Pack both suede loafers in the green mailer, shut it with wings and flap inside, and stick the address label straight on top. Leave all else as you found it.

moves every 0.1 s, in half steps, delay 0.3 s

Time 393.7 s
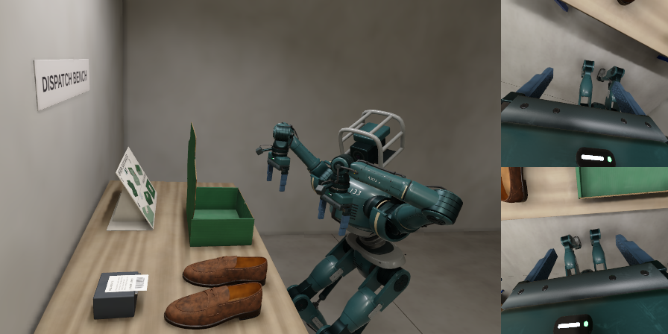C517 R539616572500600500463500593110e549575645 L582624503500600500463500593110e646582465

hold
R500498500 L500496500
R500488500e500488500 L500488500e500488500
R500476500e500476500 L500478500e500476500
R500466500e500464500 L500468500e500466500
R500460500e500460500 L500458500e500460500
R500450500e501456498 L500448500e499454502
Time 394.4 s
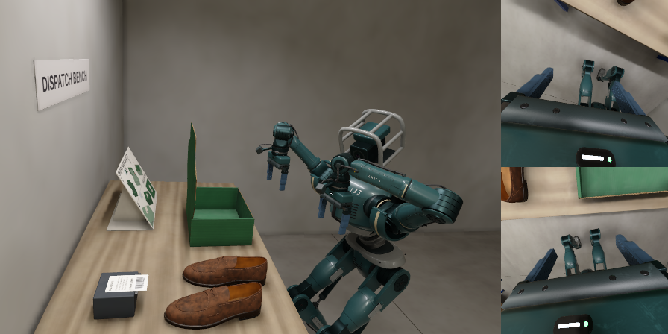C517 R539614572500600500463500593110e549574645 L582622503500600500463500593110e646582465

R500448500e501456498 L500448500e499454502
R500452500e501456498 L500454500e500456500
R500458500e500456500 L500458500e500458500
R500460500e500458500 L500460500e500458500
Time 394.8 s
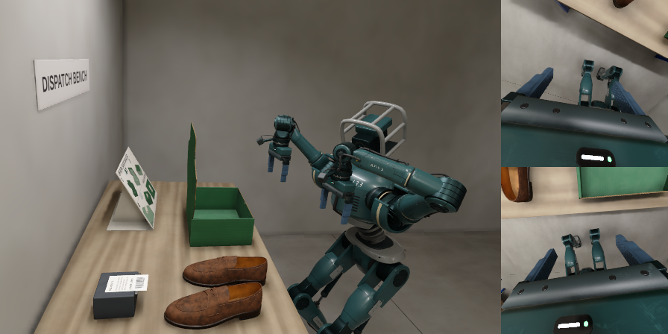C517 R539605572500600500462500593110e549565645 L582612503500600500463500593110e646573465

R500458500e500458500 L500458500e500458500
R500460500e500460500 L500460500e500460500
R500458500e500460500 L500460500e500460500
R500460500e500460500 L500462500e500460500
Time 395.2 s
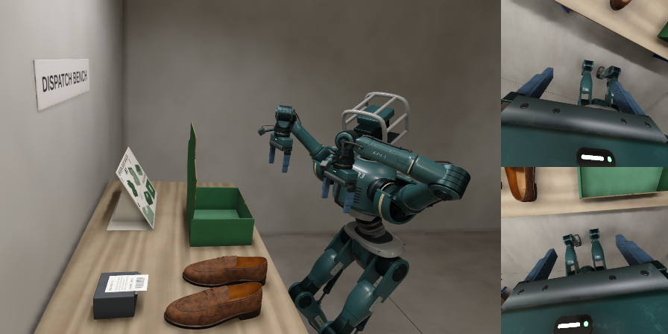C517 R539595572500600500462500593110e550556645 L582603503500600500463500593110e646564465

R500460500e500458500 L500460500e500458500
R500460500e500458500 L500458500e500458500
R500460500e500458500 L500458500e500458500
R500458500e500458500 L500458500e500458500
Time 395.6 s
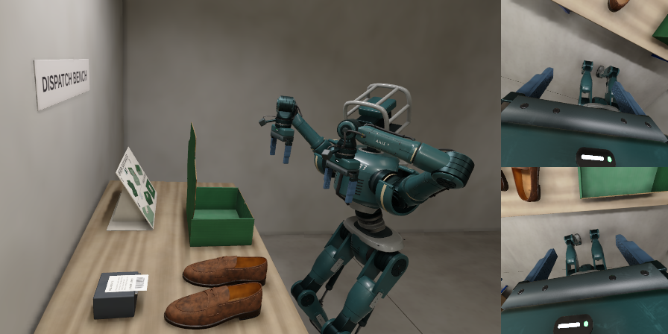C517 R539587572500600500462500593110e550547645 L582594503500600500463500593110e646555465

R500460500e500460500 L500462500e500460500
R500462500e500462500 L500462500e500462500
R500462500e500462500 L500462500e500462500
R500460500e500460500 L500460500e500460500
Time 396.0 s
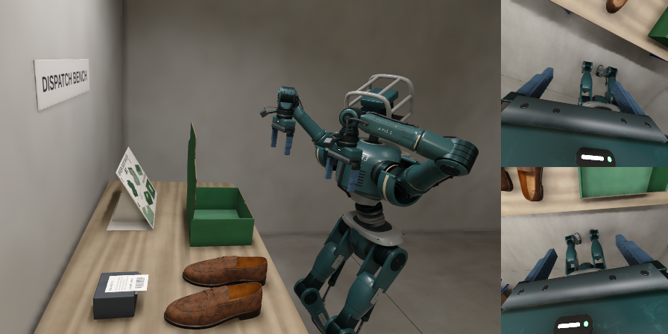C517 R539578572500600500462500593110e550538645 L582585503500600500463500593110e646546465

R500464500e499460502 L500464500e500462497
R500474500e496464502 L500474500e500464497
R500486500e496478502 L500486500e501478498
hold
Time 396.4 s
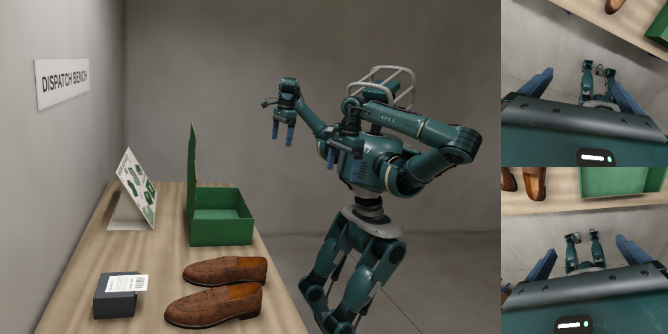C517 R539569572500600500462500593110e550530645 L582576503500600500463500593110e646538465

hold
hold
hold
hold
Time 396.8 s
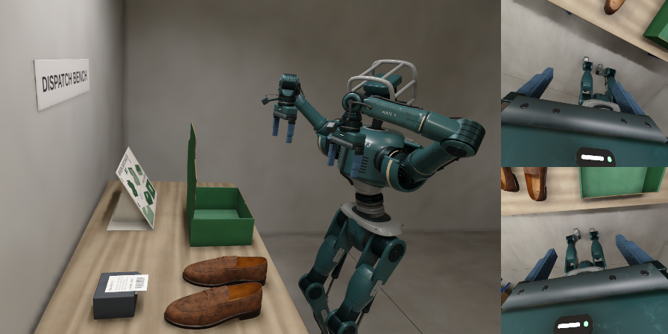C517 R539567572500600500463500593110e549525645 L582574503500600500463500593110e646533465

B501499499
B505494496
B511488492
B518481488
B523475484
B527470481
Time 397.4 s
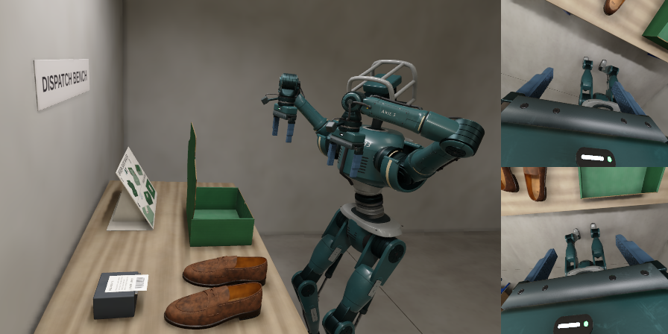C517 R539566573500600500463500593110e548525646 L581574504499600500463500593110e644533465

B530467479
B532465477
B533464477
B532465477
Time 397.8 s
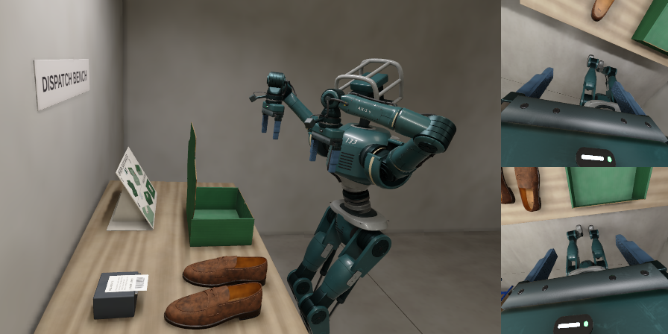C517 R526567583500600500467500594110e539525656 L565574512500600500468500595110e627533471

B529468479
B526472481
B521477485
B516483489
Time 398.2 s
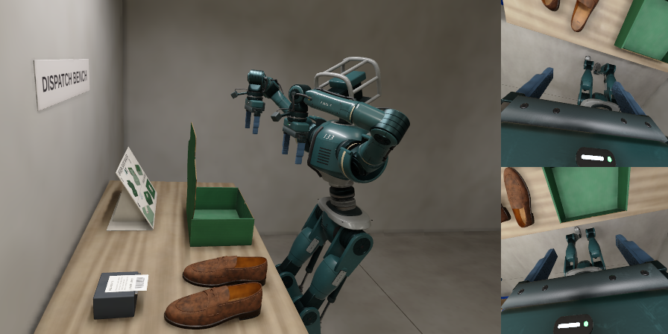C517 R507567601501600500474500596110e525525672 L541574527500600500474500597110e600533481

B510489493
hold
hold
hold
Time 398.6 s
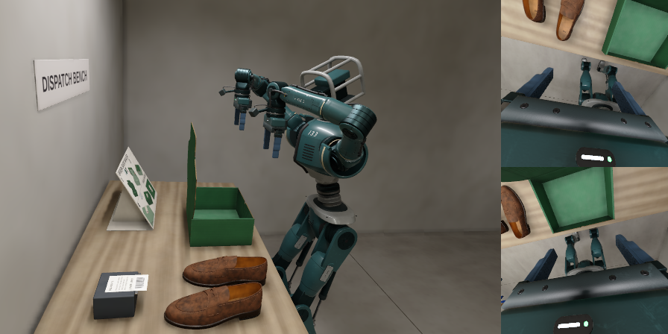C517 R495567613501600500478500598110e517525684 L526574538500600500479500598110e583533490

hold
hold
hold
hold
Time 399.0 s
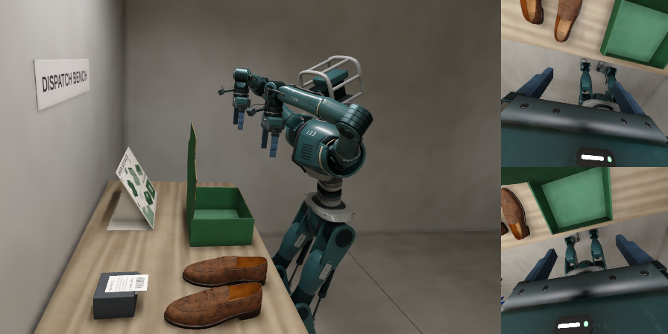C517 R494567614500600500479500598110e516525685 L525574539500600500479500598110e581533491

hold
E495508
E482530
E466557
E456574
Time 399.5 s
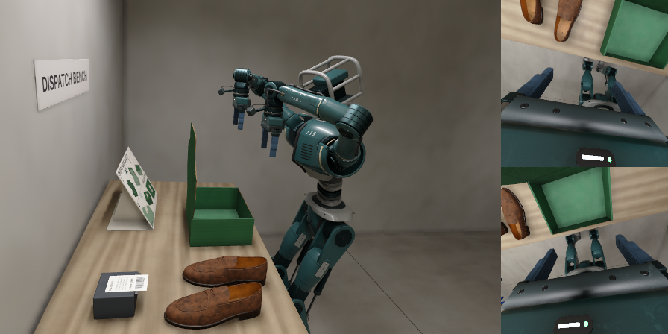C517 R494567614500600500479500598110e516525685 L525574539500600500479500598110e581533491

E459568
E473544
hold
hold
